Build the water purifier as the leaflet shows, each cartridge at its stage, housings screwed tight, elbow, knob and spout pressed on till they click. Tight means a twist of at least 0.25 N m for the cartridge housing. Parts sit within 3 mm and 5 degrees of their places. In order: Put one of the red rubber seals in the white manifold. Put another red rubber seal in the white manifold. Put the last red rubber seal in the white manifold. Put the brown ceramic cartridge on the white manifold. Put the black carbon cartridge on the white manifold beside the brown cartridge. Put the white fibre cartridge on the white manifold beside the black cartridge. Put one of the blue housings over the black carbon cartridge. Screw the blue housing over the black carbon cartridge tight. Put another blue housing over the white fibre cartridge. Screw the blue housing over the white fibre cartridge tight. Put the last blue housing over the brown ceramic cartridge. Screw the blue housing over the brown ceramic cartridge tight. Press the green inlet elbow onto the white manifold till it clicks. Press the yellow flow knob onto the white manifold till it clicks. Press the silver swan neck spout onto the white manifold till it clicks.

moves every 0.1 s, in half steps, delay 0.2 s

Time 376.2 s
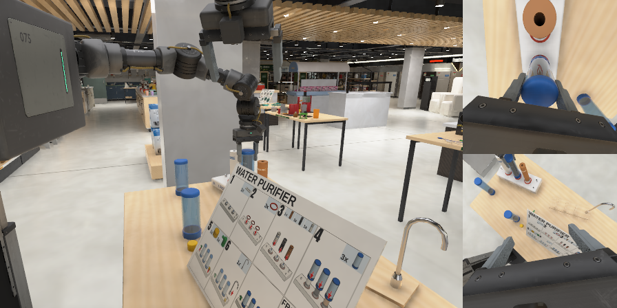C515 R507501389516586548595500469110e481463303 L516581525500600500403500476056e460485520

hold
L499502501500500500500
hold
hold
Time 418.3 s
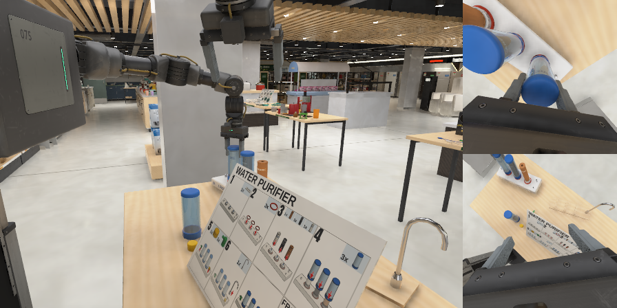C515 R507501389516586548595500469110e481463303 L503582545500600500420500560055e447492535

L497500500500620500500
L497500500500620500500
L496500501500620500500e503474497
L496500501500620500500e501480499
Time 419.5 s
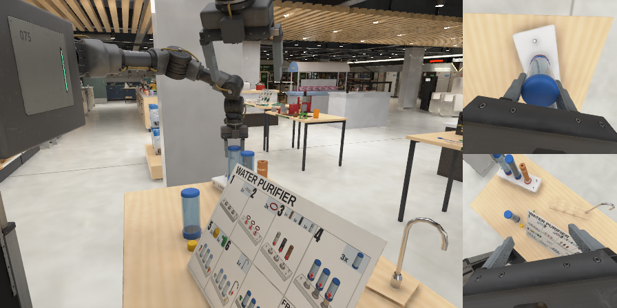C515 R507501389516586548595500469110e481463303 L503582545500600500600500502055e448486535

L499500504499620501500e501504496
L499500504500620500500e501502501
L499500504500618500500e500498500
L499500504500620500500e500500500
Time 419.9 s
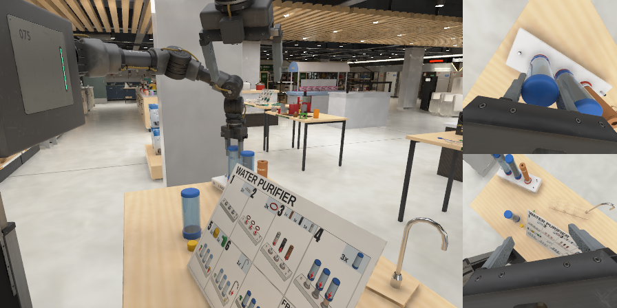C515 R507501389516586548595500469110e481463303 L503582545500600500569500428055e448486535

L500500503500620500500e500504500
L500500503500620500500
L500500503500620500500e501500499
L500500503500618500500
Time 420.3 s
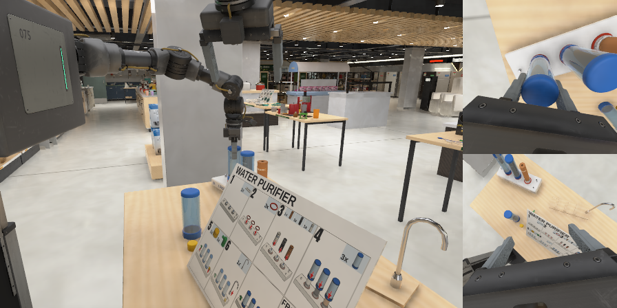C515 R507501389516586548595500469110e481463303 L503582545500600500493500400055e448486535

L499500501500618500500e503500500
L500500500500620500500
L500500500500618500500
L500500500500612500500
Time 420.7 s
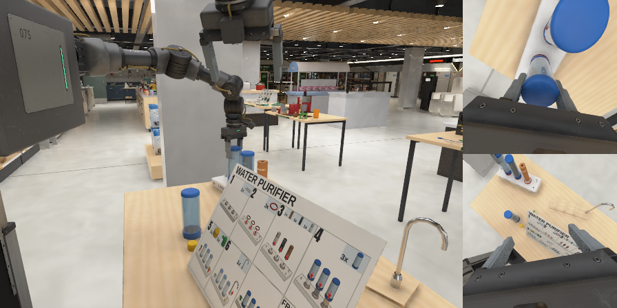C515 R507501389516586548595500469110e481463303 L503582545500600500421500439055e448485534

L499500501500574500500
hold
hold
hold
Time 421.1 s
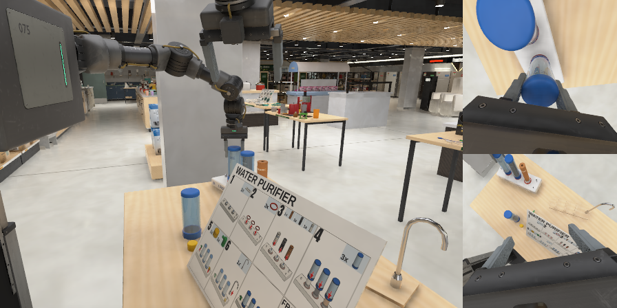C515 R507501389516586548595500469110e481462302 L503582545500600500400500505055e449483533

L497500500501500501514
L497500500501490501511
L497500500500450500500
L500498500500406500500
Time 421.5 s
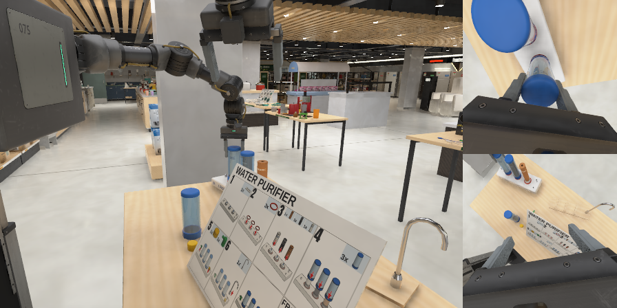C515 R507501390516586548595500469110e481462302 L503582545499600500400499507064e449482533

L500500500500380500500
L500500500500376500500
L499500499500374500500
L500498500500374500500
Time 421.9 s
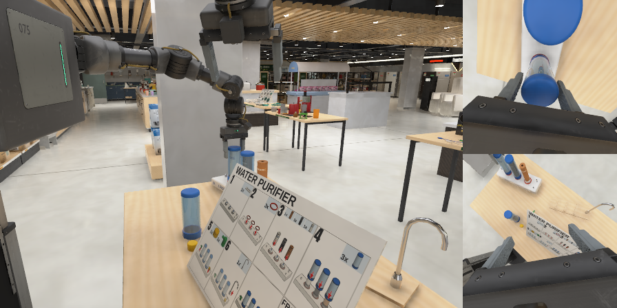C515 R507501390516586548595500469110e481462302 L503582545499600500416499446066e449485534

L500500500503376500500
L500500500501376501500
L500500497500376500500
L499500499500376500500e496508501
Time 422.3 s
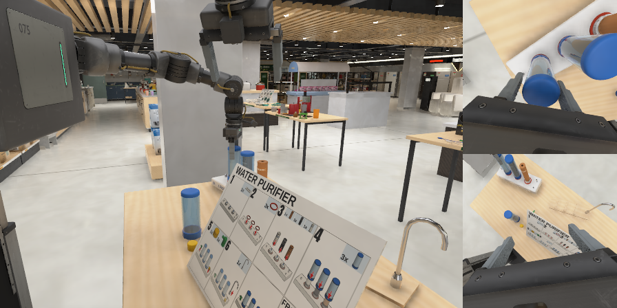C515 R507501390516586548595500469110e481462302 L503582545499600500489500401066e448490535

L499500501501376499500e499498504
L500498500501378499500
L500500500500374500500e503500500
L500500500500374500500e503498500
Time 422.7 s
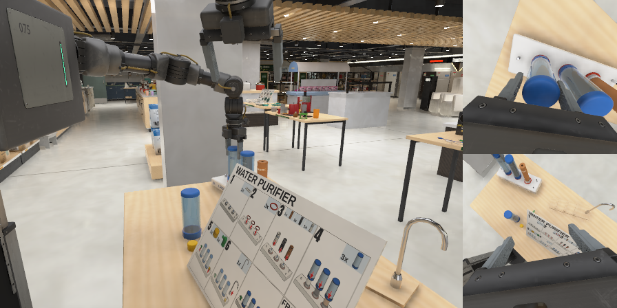C515 R507501390516586548595500469110e481462302 L503582545500600500569500428066e447492535

L500498500501376501500e503496497
L499500499501376501500
L499502499500376500500e500502500
L500500500501374499500e501496501
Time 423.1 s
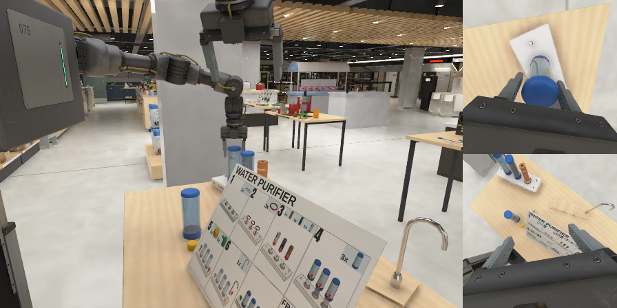C515 R507501390516586548595500469110e481462302 L503582545499600500600501507066e447492535

L500498503501376499500
L499500499500376500500e500502500
L499500499500374500500e503496500
L501498499500374500500
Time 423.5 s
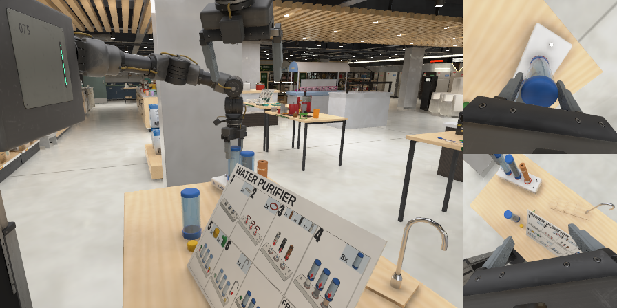C515 R507501390516586548595500469110e481462302 L503582545500600500559500581066e447492535

L500498500500376500500e501500499
L497500500500382500500
L500498500501418499500e500494503
L499502501500460500486
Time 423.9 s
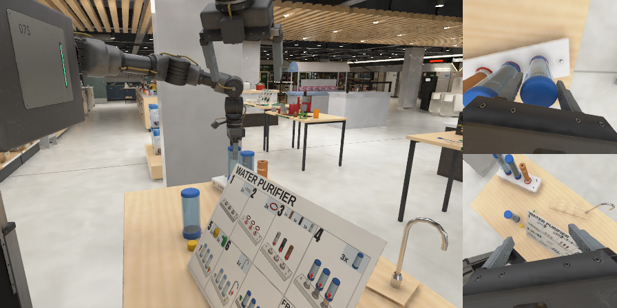C515 R507501390516586548595500469110e481462302 L503582545499600500475500597066e447493535

L500498500500486500500
L499500499500502500500
L499500501500546500500
L499500501500592500500
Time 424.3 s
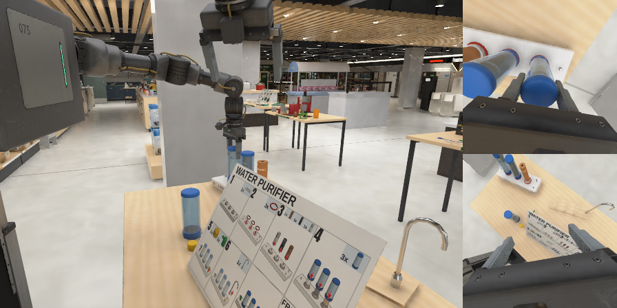C515 R507501390516586548595500469110e481462302 L503582545500600500449500586056e447492535

L499500501500618500500e504474499
L499500501500624500494
L499500501500622500500
L499500501500622500500
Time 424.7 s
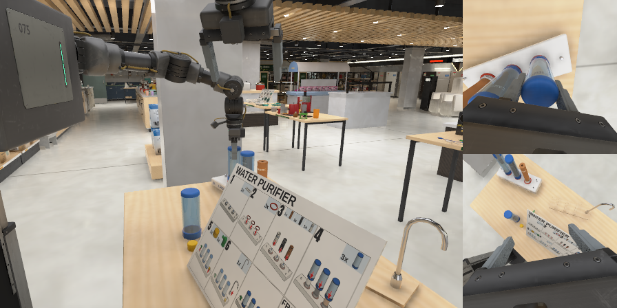C515 R507501389516586548595500469110e481462302 L503582545500600500509500600056e448490535

L499500501500622500500
L499500501499622501500e503494494
L499500501499622501500
L497500500499622501500e500500497
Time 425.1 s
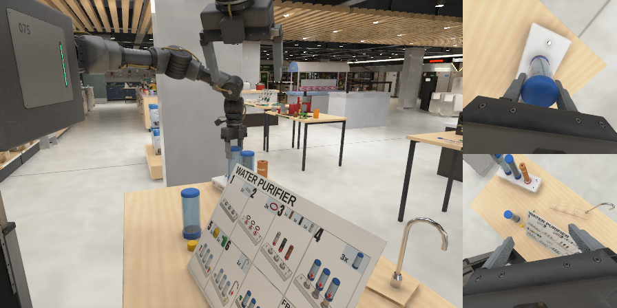C515 R507501389516586548595500469110e481462302 L503582545500600500581500558056e448486534

L497500500499622501500e501504499
L497500500499622501500
L496500501500622503500e503504497
L496500501501620501500
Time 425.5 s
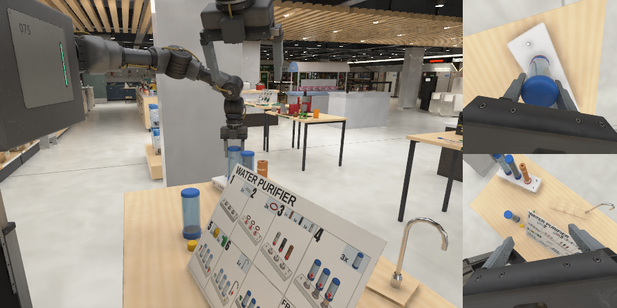C515 R507501390516586548595500469110e481462302 L503583545500600500597500476056e448485534

L496500501501622501500e501502501
L496500501501624501500e501500499
L496500501499622501500e501504496
L496500501500618503500
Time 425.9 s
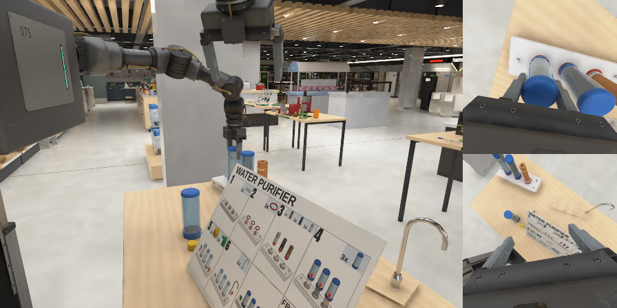C515 R507500390516586548595500469110e481463303 L503583545500600500546500411056e448485534

L496500501500596500500e500502503
L496500501500572500500
L496500501500558500500
L496500501500556500500e500504500
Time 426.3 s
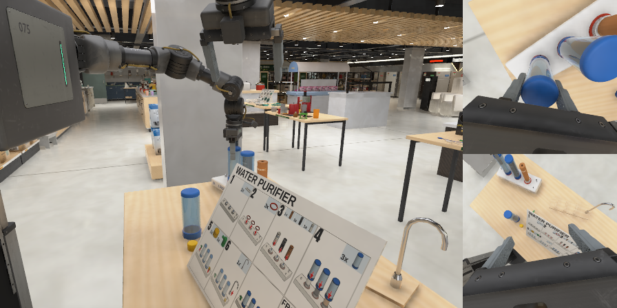C515 R507501389516586548595500469110e481462302 L503583545500600500473500404056e449485534

L496500501500558500500
L499500501501556501500
L500500500501540501500
hold
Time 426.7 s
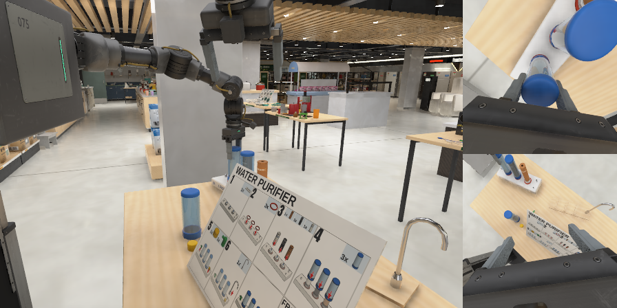C515 R507501390516586548595500469110e481461302 L503583545500600500440500420055e448486534

hold
hold
L500500500500508500515
hold
hold
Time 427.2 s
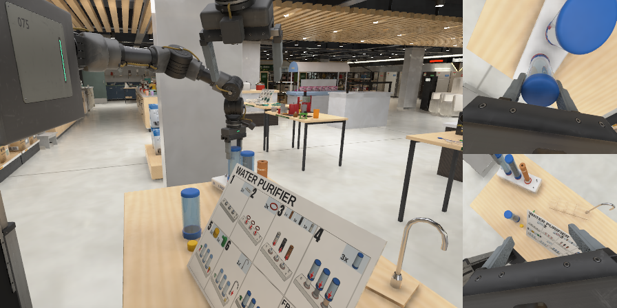C515 R507501390516586548595500469110e481462302 L503583545499600500432500426056e449485534

hold
L500498500
hold
L499498499
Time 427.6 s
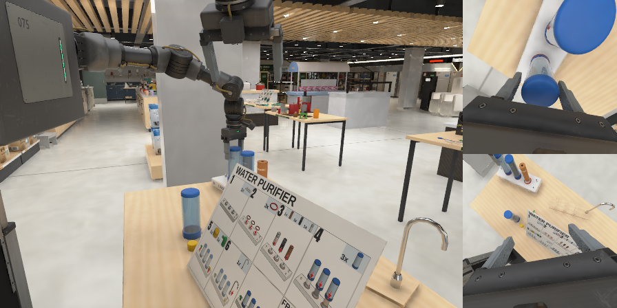C515 R507501390516586548595500469110e481461302 L503583545499600500430500428071e449485533

hold
hold
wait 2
L500492500
L500480500
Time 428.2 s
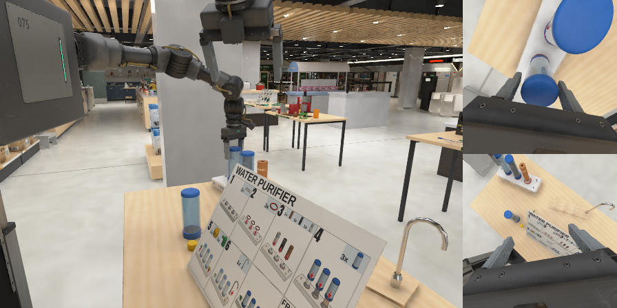C515 R507501390516586548595500469110e481461302 L503583545499600500430500429071e449485534

L500462500
L499444496
L496426490
L492416480500498500500
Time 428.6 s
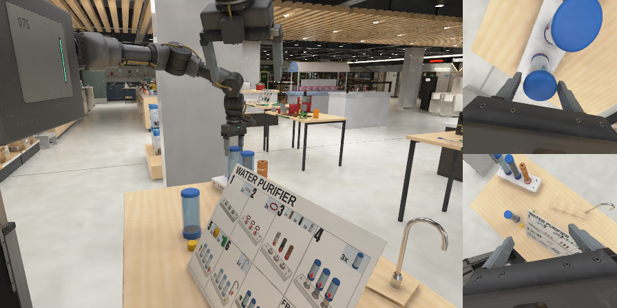C515 R507501390516586548595500469110e481461302 L503577545499600500430500429071e448482534

L485418459500496500500
L476434436499494501505
L468458411499494501500
L459478391499494501500
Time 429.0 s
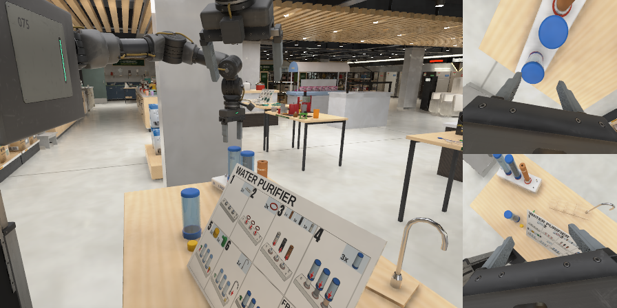C515 R507501390516586548595500469110e481461302 L501562539500600501431500427071e444472538

L455492378500494500497
L454498374500494500500e507480490
L452502373499494501500e520478477
L451504368499494501509e530486470
